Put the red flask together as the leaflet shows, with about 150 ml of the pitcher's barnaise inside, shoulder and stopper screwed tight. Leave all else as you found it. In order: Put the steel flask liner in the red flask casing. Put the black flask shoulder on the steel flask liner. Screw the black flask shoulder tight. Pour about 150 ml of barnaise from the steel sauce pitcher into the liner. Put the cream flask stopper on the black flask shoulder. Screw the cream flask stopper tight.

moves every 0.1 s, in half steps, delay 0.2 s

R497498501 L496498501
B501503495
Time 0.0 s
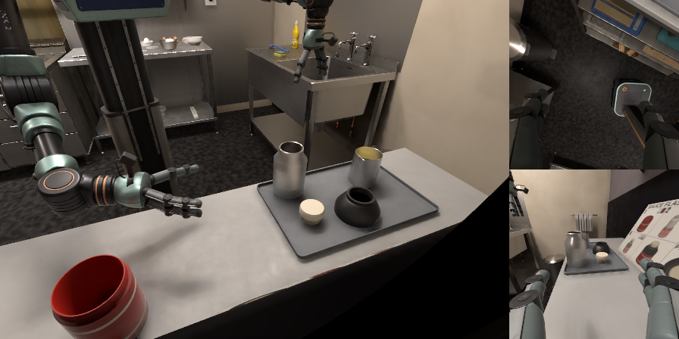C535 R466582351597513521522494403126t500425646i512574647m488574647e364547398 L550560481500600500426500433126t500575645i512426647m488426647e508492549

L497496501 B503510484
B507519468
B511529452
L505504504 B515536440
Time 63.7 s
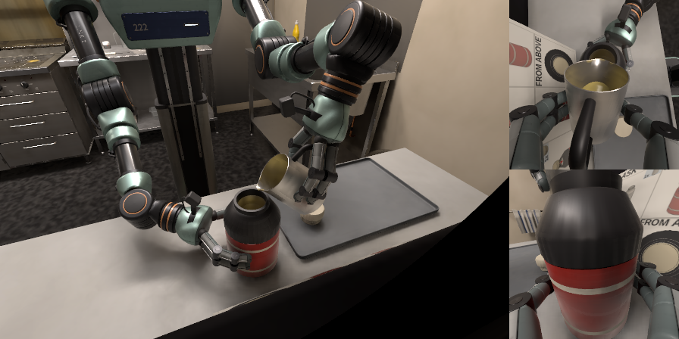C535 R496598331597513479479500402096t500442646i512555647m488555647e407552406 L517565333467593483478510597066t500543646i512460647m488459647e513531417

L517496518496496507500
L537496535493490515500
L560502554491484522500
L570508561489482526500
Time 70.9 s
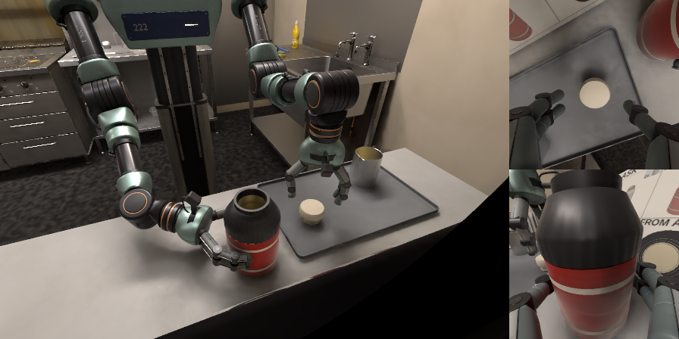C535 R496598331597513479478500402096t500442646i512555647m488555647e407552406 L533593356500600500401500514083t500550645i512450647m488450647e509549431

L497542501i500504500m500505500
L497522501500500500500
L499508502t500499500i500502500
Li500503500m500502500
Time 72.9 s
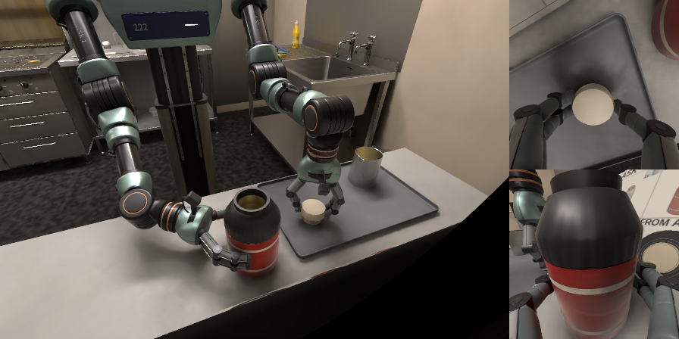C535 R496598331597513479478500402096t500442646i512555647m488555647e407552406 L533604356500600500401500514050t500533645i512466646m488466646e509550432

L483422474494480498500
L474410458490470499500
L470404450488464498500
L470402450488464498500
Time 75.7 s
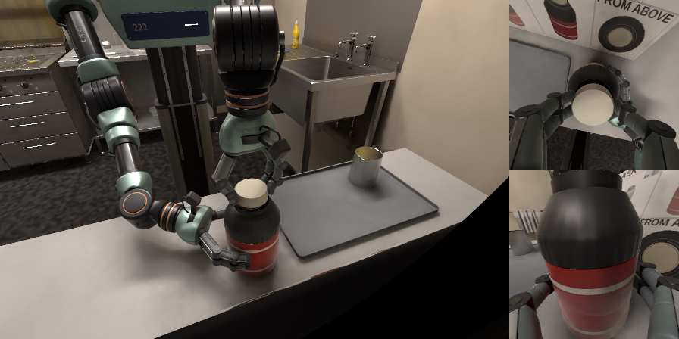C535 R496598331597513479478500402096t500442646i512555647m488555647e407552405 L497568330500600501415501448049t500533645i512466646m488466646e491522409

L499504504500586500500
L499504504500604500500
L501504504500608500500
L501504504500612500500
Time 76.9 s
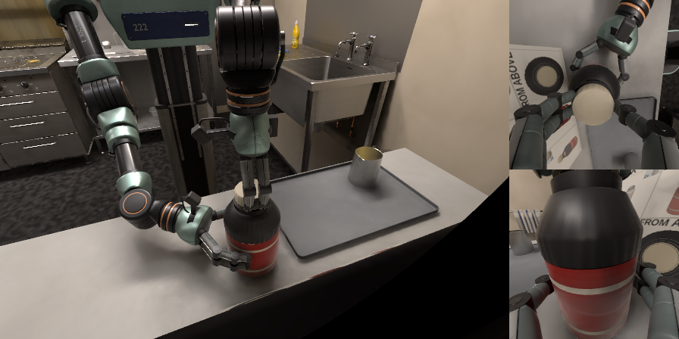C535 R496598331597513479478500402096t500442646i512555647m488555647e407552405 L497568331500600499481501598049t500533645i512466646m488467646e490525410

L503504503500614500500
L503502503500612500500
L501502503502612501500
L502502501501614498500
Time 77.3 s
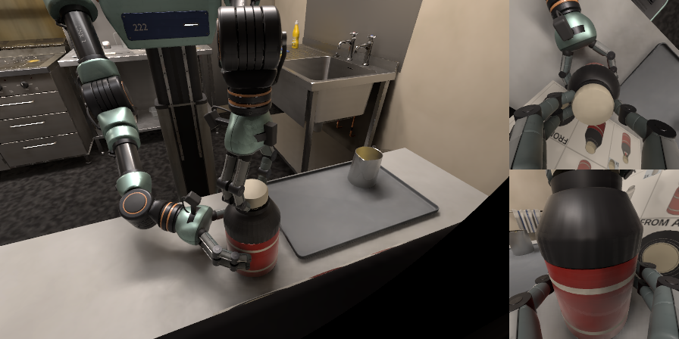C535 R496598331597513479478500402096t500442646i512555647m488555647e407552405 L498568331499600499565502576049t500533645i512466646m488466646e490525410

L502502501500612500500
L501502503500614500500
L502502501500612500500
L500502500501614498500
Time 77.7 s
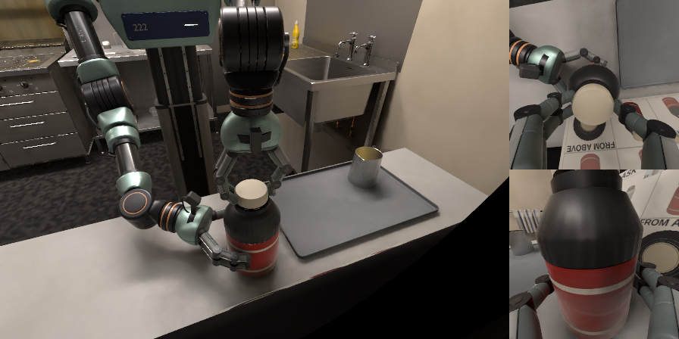C535 R496598331597513479478500402096t500442646i512555647m488555647e407552406 L498568331499600500600501507049t500533645i512466646m488466646e491524409

L499502502501614498500
L499502502500608500500
L499502502500596500500
L499502502498578499500
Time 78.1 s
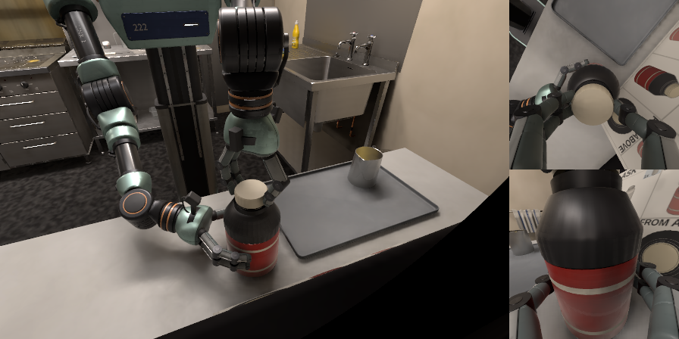C535 R496598331597513479478500402096t500442646i512555647m488555647e407552405 L498568331499600501574501433049t500533645i512466646m488466646e491522409

L499502502498546499500
hold
Rt500534497m500470499 L501500503500504500500
hold
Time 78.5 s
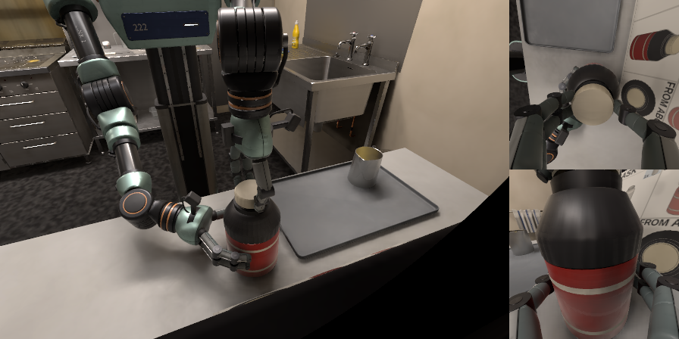C535 R496598331597513479478500402096t500442646i512555647m488555647e407552406 L498569330499600500537501407049t500533645i512466646m488466646e491522409

L501502503t500476493i500521495m500521495
Lt500492498i500507499m500507499
L501502503500502500500t500501500i500499500m500499500
Lt500502500i500498500m500498500
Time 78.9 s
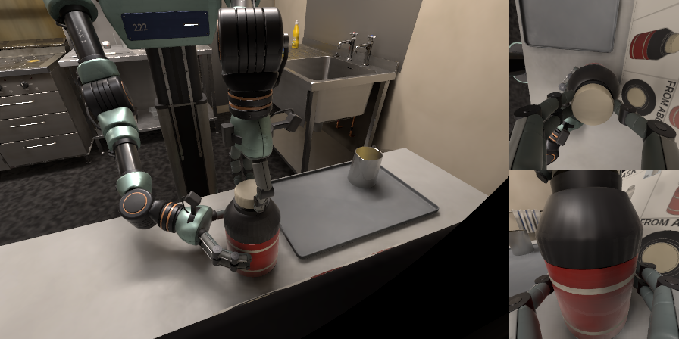C535 R496598331597513478478500402096t500442645i512555647m488555647e407552406 L498569330499600501537501407050t500533645i512466646m488466646e491522409

Lt500503500i500497500m500497500
Lt500504500i500497500m500497500
L499498504500496500500t500506500i500495500m500495500
L499496504500472500500i500497500
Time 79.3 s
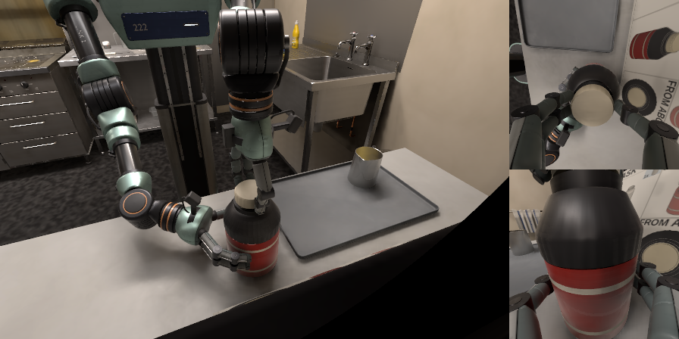C535 R496598331597513478478500402096t500442645i512555647m488555647e407552406 L498569330499600501536501407055t500536645i512463646m488463646e492522409

L499496504498442499500m500498500
L499496504499414497500t500501501
L497496503500398500500
L496496505500388500500
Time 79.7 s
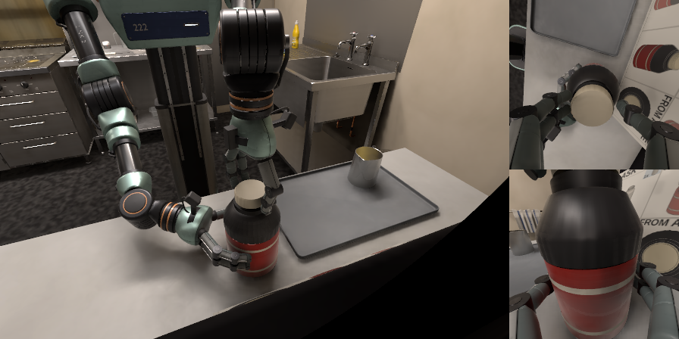C535 R496598331597513479478500402096t500442645i512555647m488555647e407552406 L498569330499600500554501416064t500541645i512460646m488459646e491523409

L498498506500388500500
L499498504500388500500
L499496502500388500500
L499496502500388500500
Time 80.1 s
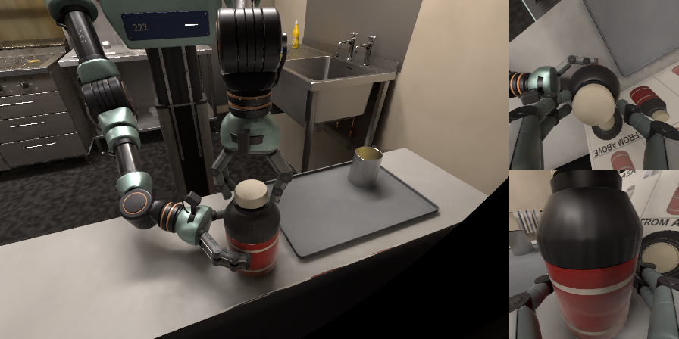C535 R496598331597513479478500402096t500442645i512555647m488555647e407552406 L498569331499600500599500486065t500541646i512460646m488459646e491524409

L499498504500388500500
L499498504500388500500
L499498504500388500500
L499498502500386500500
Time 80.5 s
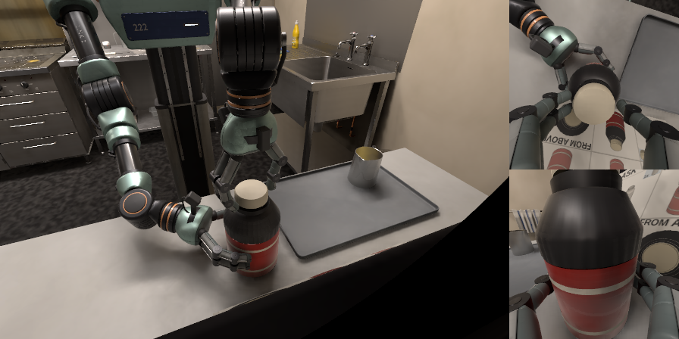C535 R496598331597513479478500402096t500442645i512555647m488555647e407552406 L498568331500600500580500561065t500541646i512460646m488459646e491524409

L499498502500388500500
L501498503500390500500
L501498504500388500500
L499498504500388500500
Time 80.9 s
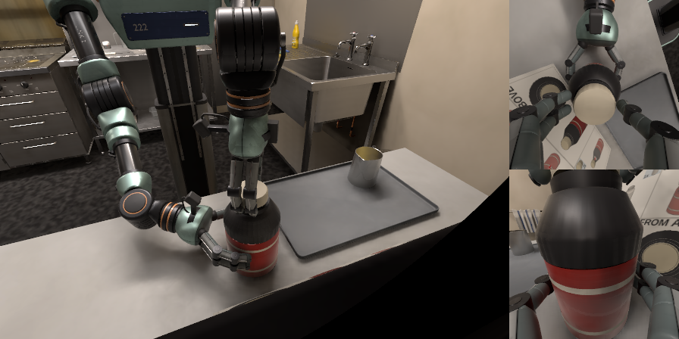C535 R496598331597513479478500402096t500442645i512555647m488555647e407552406 L497568331500600500511500599065t500541646i512460646m488459646e491523409

L499498502500388500500
L499498502500386500500
L499498502498386499500
L499500504500390500500
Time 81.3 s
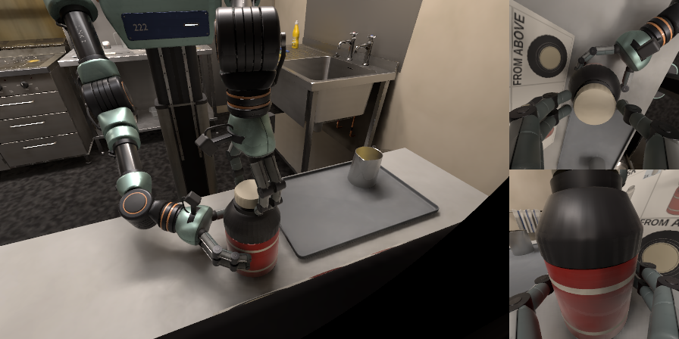C535 R496598331597513479478500402096t500442645i512555647m488555647e407552406 L498568331500600500436500577065t500541646i512460646m488459646e491523409

L499498504500388500500
L501498503500388500500
L499498504498390499500
L499498504500386500500
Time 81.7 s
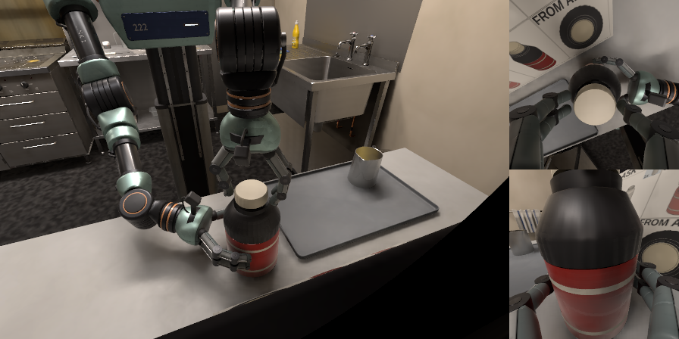C535 R496598331597513479478500402096t500442645i512555647m488555647e407552406 L498568331500600500400500508065t500541646i512460646m488459646e491523409

L499498504500386500500
L499498502500386500500
L499498502498392499500
L499498502500406500500
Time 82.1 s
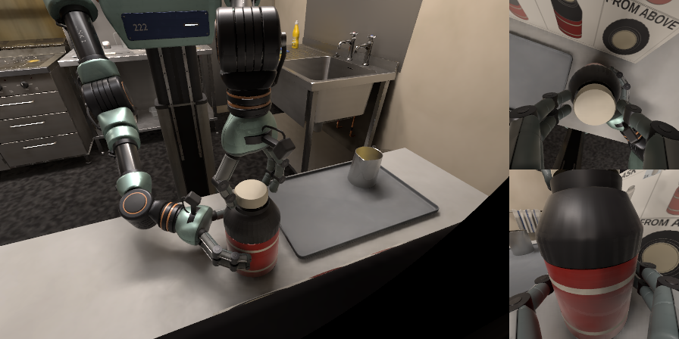C535 R496598331597513479478500402096t500442645i512555647m488555647e407552406 L498568331500600500425500434065t500541646i512460646m488459646e491523409

L499498504500422500500
L499498502500454500500
L499498504500484500500
hold
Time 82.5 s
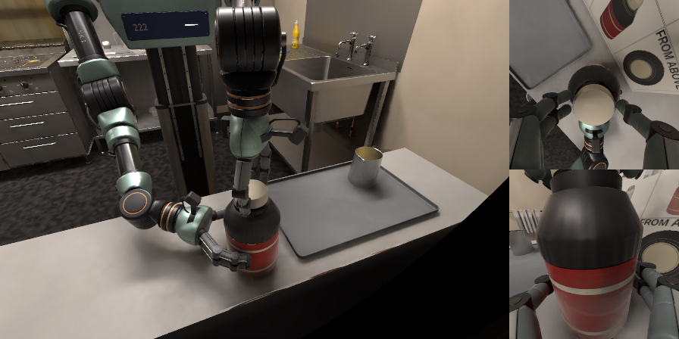C535 R496598331597513479478500402096t500442645i512555647m488555647e407552406 L498568331500600500478500402065t500541646i512460646m488459646e491523409

hold
hold
hold
Lt500492500i500508500m500508500
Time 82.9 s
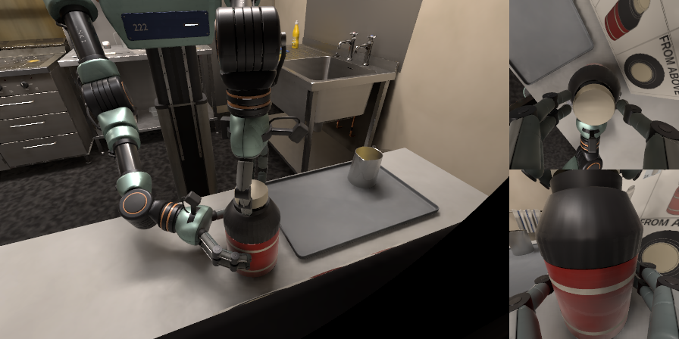C535 R496598331597513479478500402096t500442645i512555647m488555647e407552406 L498568331500600500481500402065t500541646i512460646m488459646e491523409

Lt500488500i500512500m500512500
Lt500492500i500507500m500508500
Lt500493499i500504500
Lt500481495i500512498m500512498
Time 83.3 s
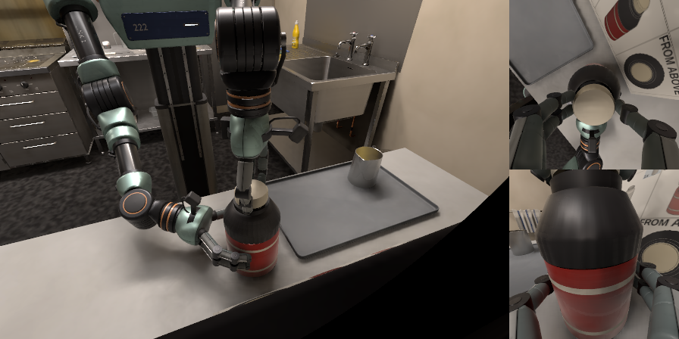C535 R496598331597513479478500402096t500442645i512555647m488555647e407552406 L498568331500600500481500402052t500536646i512467646m488466647e491523409

L499500502500506500500t500470489i500521494m500521494
L499498504500530500500t500469489i500523494m500523494
L499498504500558500500t500466488i500526493m500526493
L499498504498584499500t500467488
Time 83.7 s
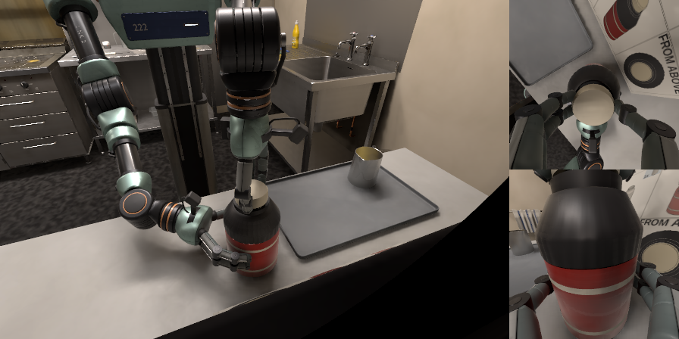C535 R496598331597513479478500402096t500441645i512555647m488555647e407552406 L498569331500600500477500403050t500534645i512467646m488467646e491523409

L499498504498602499500
L499498504500610500500
L501498503500614500500
L501498503500614500500
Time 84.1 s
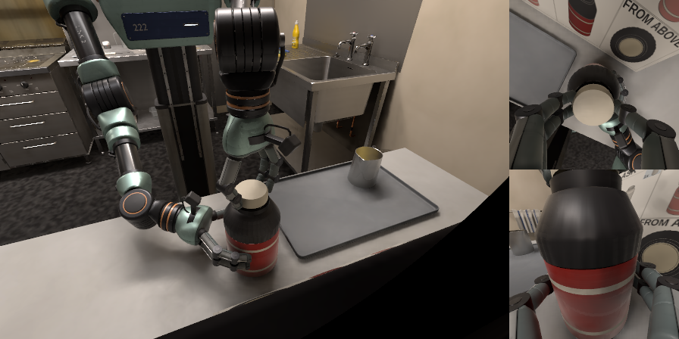C535 R496598331597513479478500402096t500441645i512555647m488555647e407552406 L497569331500600500425500434049t500534645i512467646m488467646e490524409

L501498504500612500500
L501498504500612500500
L501498503499612502500
L501498503499612502500
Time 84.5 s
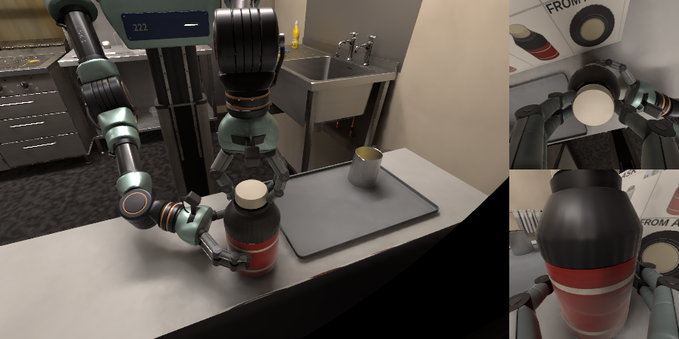C535 R496598331597513479478500402096t500441645i512555647m488555647e407552406 L497569331500600500400500498049t500534645i512468646m488467646e490523409

L501498503500612500500
L499498504500614500500
L499498502500610500500
L501498503500612500500
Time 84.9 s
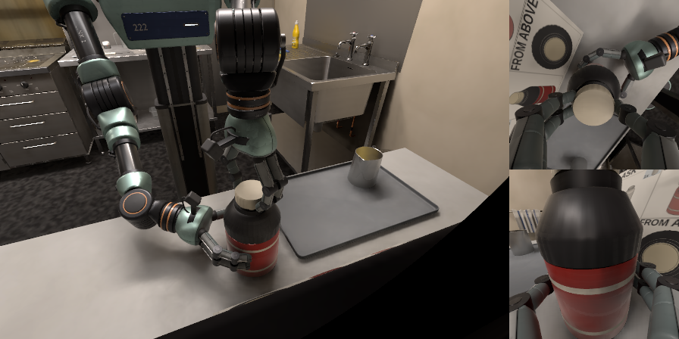C535 R496598331597513479478500402096t500441645i512555647m488555647e407552406 L497569331500600500437500577049t500534645i512468646m488467646e491523409

L501498503500612500500
L501498503500612500500
L501498503500612500500
L501498503500612500500
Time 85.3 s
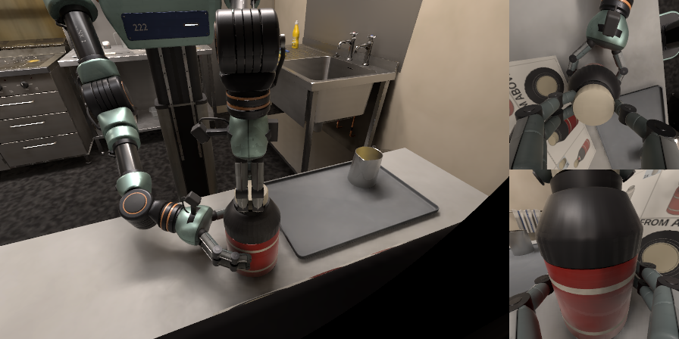C535 R496598331597513479478500402096t500441645i512555647m488555647e407552405 L497569331500600500511500599049t500534645i512468646m488467646e491524409

L499498502500610500500
L499498502500612500500
L499498502500612500500
L499498502501610498500
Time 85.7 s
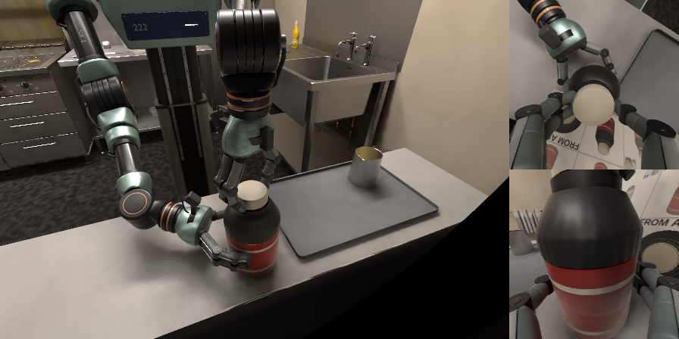C535 R496598331597513479478500402096t500442645i512555647m488555647e407552406 L497569331500600500579500561049t500534645i512467646m488467646e491524409

L499498502501612498500
L499498502500614500500
L499498502500610500500
L499498502500612500500
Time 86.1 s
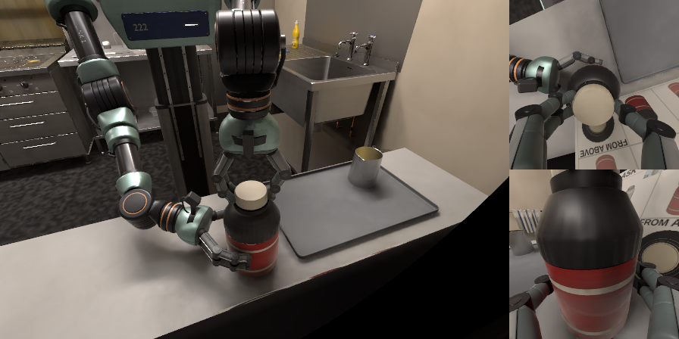C535 R496598331597513479478500402096t500441645i512555647m488555647e407552406 L498569331500600500599500486049t500534645i512467646m488467646e491523409

L499498504498610499500
L499498504498598499500
L499498504501576498500
L499498502501546498500
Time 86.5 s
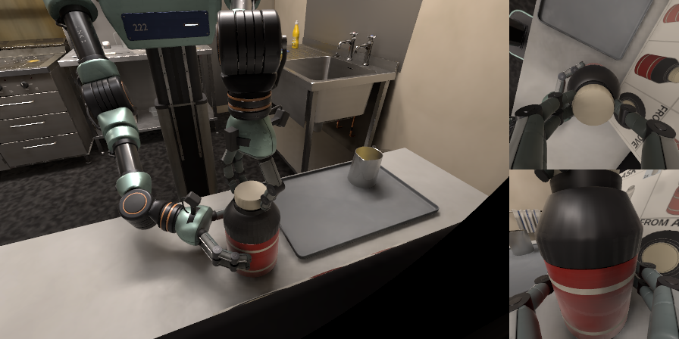C535 R496598331597513479478500402096t500441645i512555647m488555647e407552406 L498569331500600500561500421049t500534645i512468646m488467646e491524409

hold
hold
hold
Lt500483496i500514497m500513497
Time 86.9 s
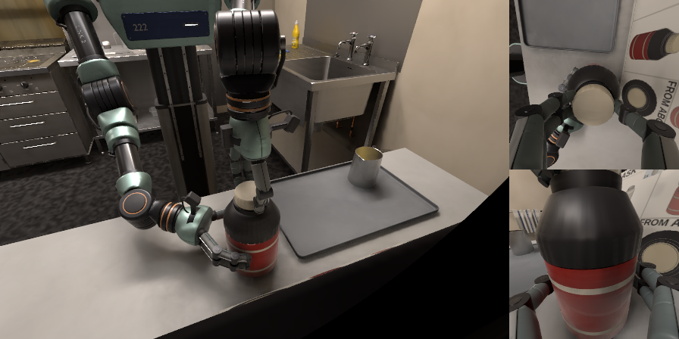C535 R496598331597513479478500402096t500441645i512555647m488555647e407552406 L498569331500600500537500407049t500534645i512467646m488467646e491523409

L499498504500502500500t500500501i500501500m500501500
Lt500501500i500499500m500499500
Lt500502500i500497500m500497500
Lt500503499i500496500m500496500
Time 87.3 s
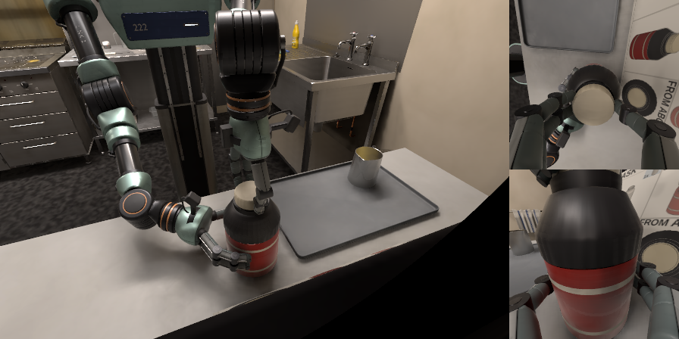C535 R496598331597513479478500402096t500441645i512555647m488555647e407552406 L497569331500600501536500407052t500535646i512466646m488466646e491523409

L499498504498496499500t500505500i500494500m500494500
L499498504498474499500t500505500
L499498504500448500500t500503500m500497500
L499496502500424500500
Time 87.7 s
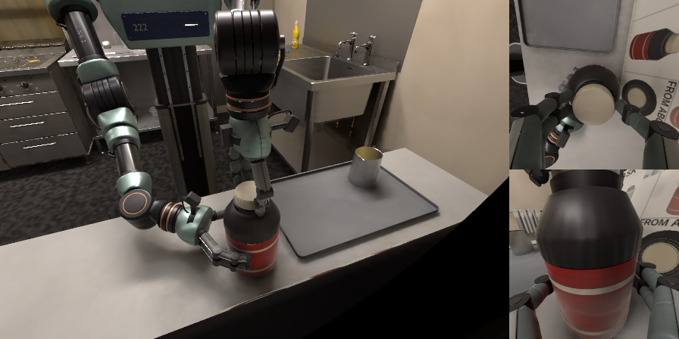C535 R496598331597513479478500402096t500441645i512555647m488555647e407552406 L497569331500600500539500408061t500539645i512462647m488461646e490524409

L499496502500408500500
L499498502500402500500
L499498504500400500500
L501498504500398500500
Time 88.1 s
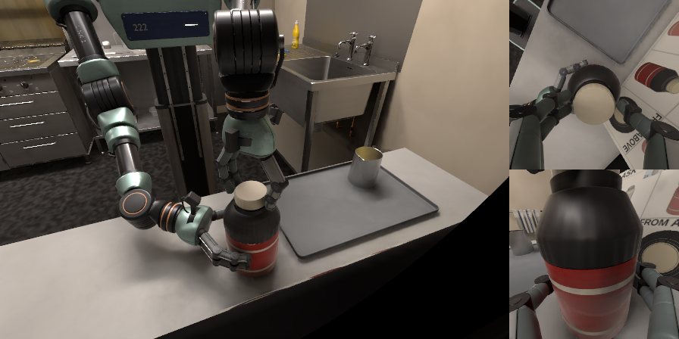C535 R496598331597513479478500402096t500441645i512555647m488555647e407552406 L497569331500600500582500443065t500541645i512460646m488460646e490523409

L501498504500400500500
L501498503500400500500
L499498502498400499500
L499498504498398499500
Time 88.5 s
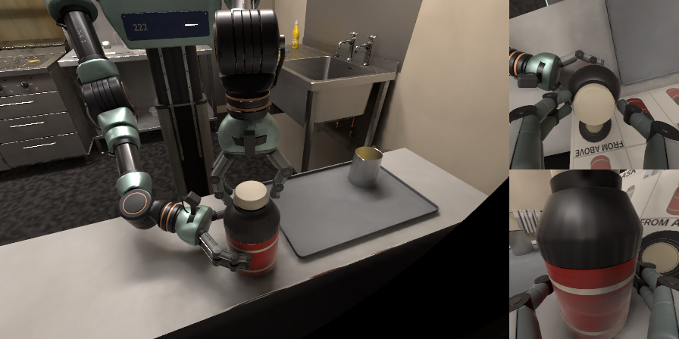C535 R496598331597513479478500402096t500441645i512555647m488555647e407552406 L497569331500600501599500512065t500541645i512460646m488460646e491523409

Rt500535498i500473499m500471500 L499500504500400500500
L499498502500400500500
L499498502500402500500
L499498504500412500500
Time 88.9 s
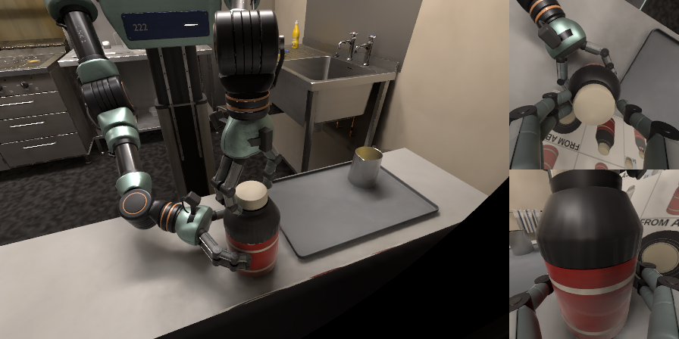C535 R496598331597513479478500402096t500442645i512555647m488555647e407552406 L497569331500600501567499575065t500541645i512460646m488460646e490523409

L501498504500430500500
L501498503500460500500
hold
hold
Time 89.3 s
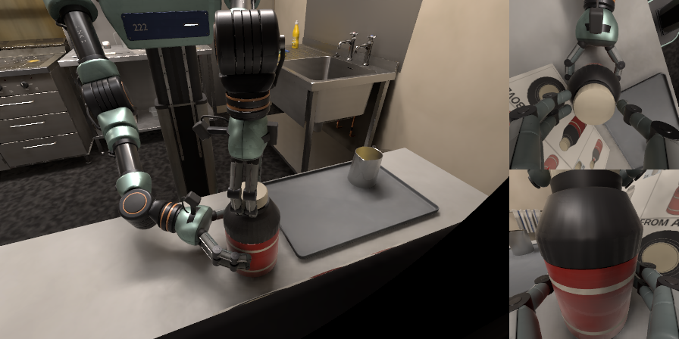C535 R496598331597513479478500402096t500442645i512555647m488555647e407552406 L497569331500600501516499599065t500541645i512460646m488460646e491523409

hold
L499498504t500491500i500508500m500508500
Lt500488500i500512500m500512500
Lt500496500i500503500m500503500
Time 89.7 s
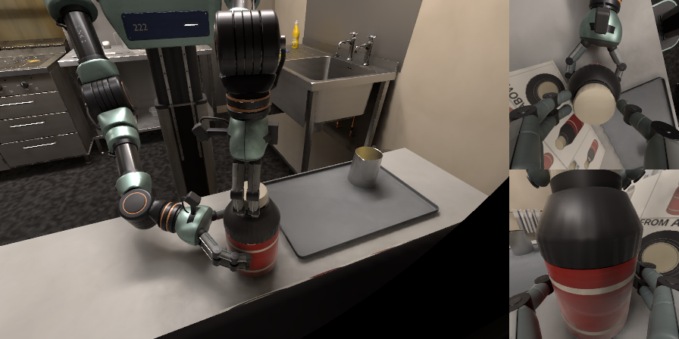C535 R496598331597513479478500402096t500442645i512555647m488555647e407552406 L497569331500600501513499599064t500541645i512460646m488460646e491523409

Lt500493498i500504499m500504499
Lt500481495i500513497m500513497
L499498502498504499500t500469490i500523494m500522494
L499496502498526499500t500469489i500523494m500523494
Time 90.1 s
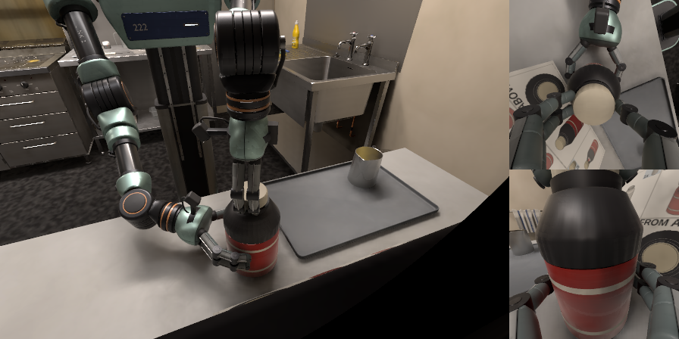C535 R496598331597513479478500402096t500442645i512555647m488555647e407552406 L497569331500600501514499599052t500535645i512466646m488466646e491523409

L499496502500550500500t500467488i500525493m500525493
L499496502500572500500
L499496502500586500500
L499496502500592500500
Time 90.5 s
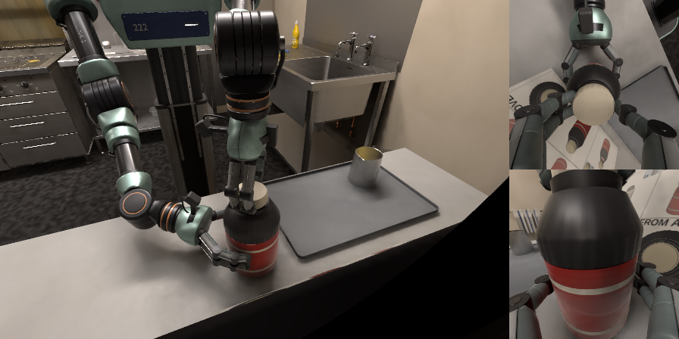C535 R496598331597513479478500402096t500442645i512555647m488555647e407552406 L497569331500600501537499593050t500534645i512467646m488467646e491523409

L499496502500594500500
L499496502500596500500
L497496501500594500500
L497496501500594500500
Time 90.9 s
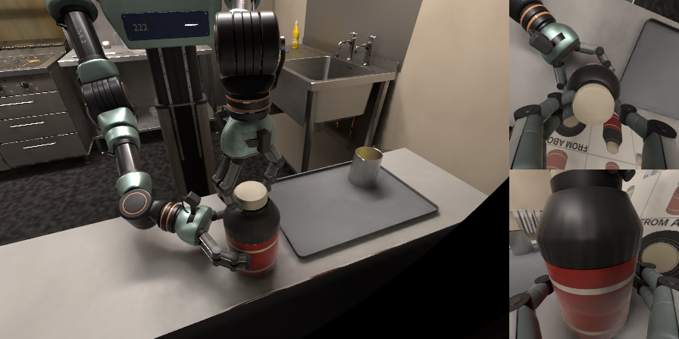C535 R496598331597513479478500402096t500442645i512555647m488555647e407552406 L497569331500600500586500551050t500534645i512467646m488467646e491523409

L497496503500594500500
L497496503500582500500
L497496503500570500500
L499496504500556500500
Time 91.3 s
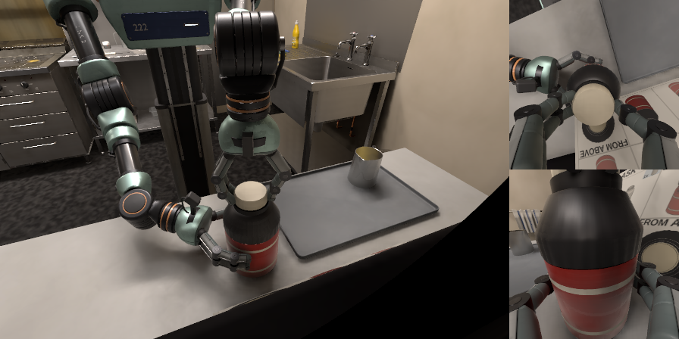C535 R496598331597513479478500402096t500442645i512555647m488555647e407552406 L497570331500600500599500488050t500534645i512467646m488467646e491523409

L499496504500546500500
L499496504500542500500
L499496504500542500500
L499496504500542500500
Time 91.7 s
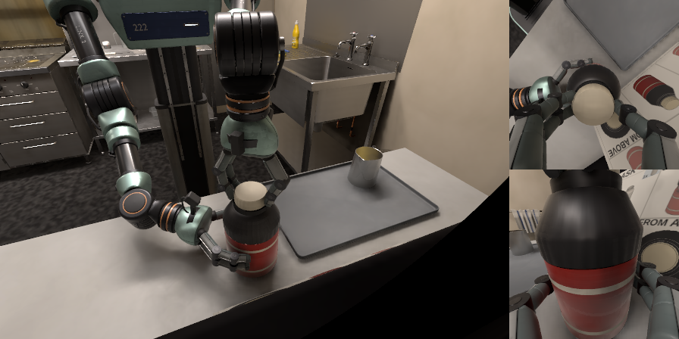C535 R496598331597513478478500402096t500442645i512555647m488555647e406553406 L497570330500600500589500455049t500534645i512467646m488467646e491523409

L499496504500540500500
L499496504500528500500
L499498504500516500500
hold
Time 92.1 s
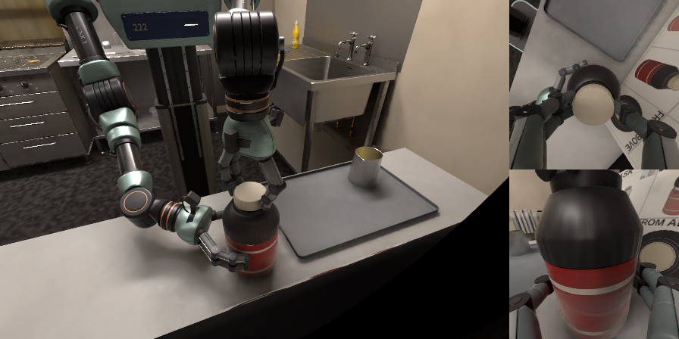C535 R496598330596513476475500403096t500441645i512555647m488555647e406553407 L497569330500600500573500432049t500534645i512467646m488467646e491523409

hold
Rt500526500i500480500m500478500 Lt500475493i500519496m500519496
R500498506502490501500t500509501i500493501m500493501 Lt500491498i500507499m500507499
Rt500499500i500501500m500501500 Lt500501500i500499500m500499500
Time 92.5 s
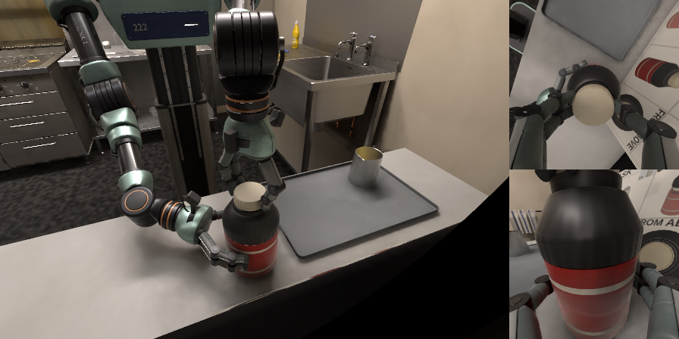C535 R496598330596513475474500403096t500441645i512555647m488555647e406554408 L497569330500600500573500431049t500534645i512467646m488467646e491523409

Rt500498500i500502500m500502500 L499498504500510500500t500502500i500498500m500498500
Rt500497500i500503501m500503501 L501498504t500502500i500497500m500497500
R498494506t500496500i500503501m500503501 L501494504t500503500i500496500m500496500
R487492506t500490500i500511500m500512500 L500472506498502499500t500512500i500488500m500487500
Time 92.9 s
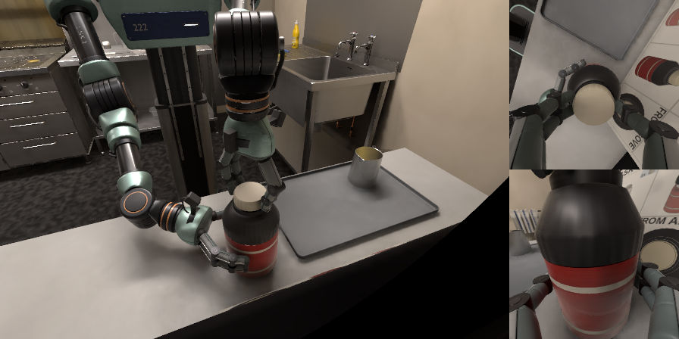C535 R496599331596514477477501403102t500439645i512558646m488558647e406553407 L497569330500600500570500429054t500537645i512465646m488465646e491523409

R472490510t500491501i500513500m500513500 L502450507494500500500t500515500i500486500m500486500
R451488513m500510499 L508446509482500505500t500511500m500489500
R438486515t500495500 L513454513470500507500
R433482518498500499500t500497500 L516466516465500510500t500501500i500498500
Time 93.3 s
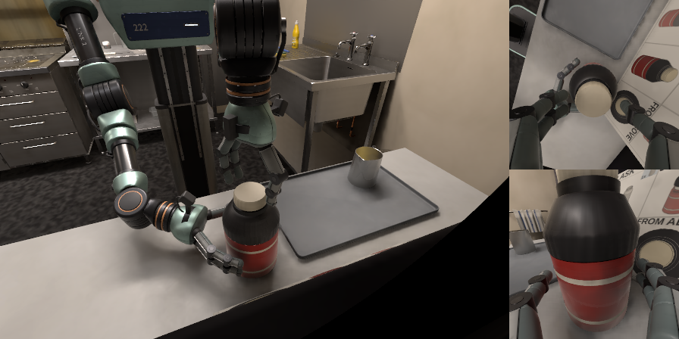C535 R492598332597514479479501402125t500429646i512571647m488572647e405555408 L498563331500600497570498428078t500549645i512453646m488453646e490524410

R433476518 L515470513463500509500
R438470515 L517474514463500509500
R446464512 L515476513466500508500
R461468510 L513480511470500507500
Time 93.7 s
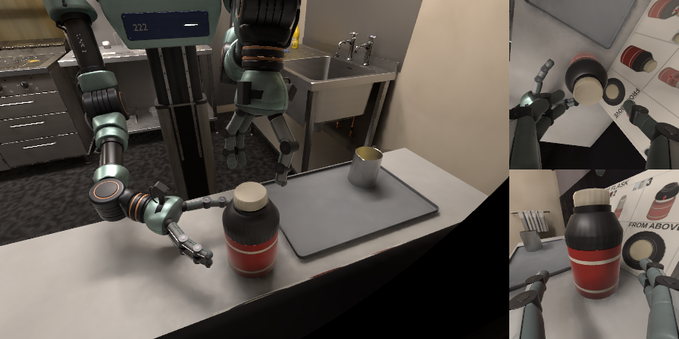C535 R478594335597514479478500402126t500425646i512573647m488573647e396562418 L500556332493596472570484430084t500551645i512450646m488450646e490536417

R472474508 L510484508477500505500
R486484504 L504490506
L501496503496500501500
R499498502
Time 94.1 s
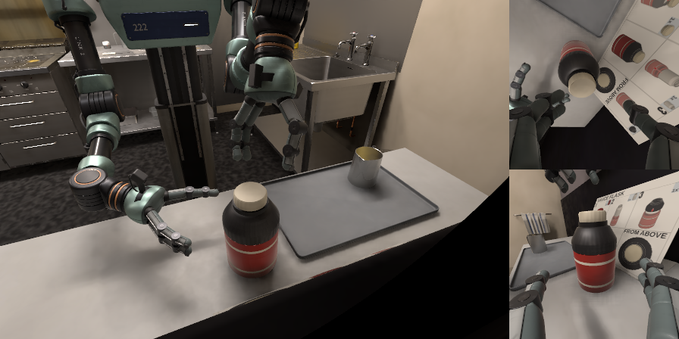C535 R471589336597514479478500402126t500425646i512573647m488573647e390565423 L503552333489589455571475434084t500551645i512450646m488450646e491544424

hold
hold
hold
hold
